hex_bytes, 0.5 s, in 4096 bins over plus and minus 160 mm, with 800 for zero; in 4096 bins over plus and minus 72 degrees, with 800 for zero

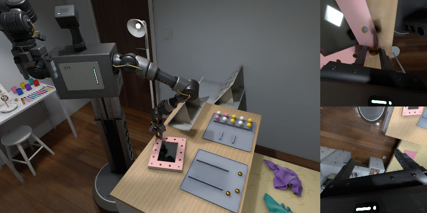R -513 358 751, 0 100 0, 100 0 -1, 110. L -75 1055 1084, 0 100 0, -71 0 70, 36. Base. Camera 1100, -4 59 81, 100 6 0

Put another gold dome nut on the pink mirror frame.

8008008008008008000008017F17108037F97FCB34800800800
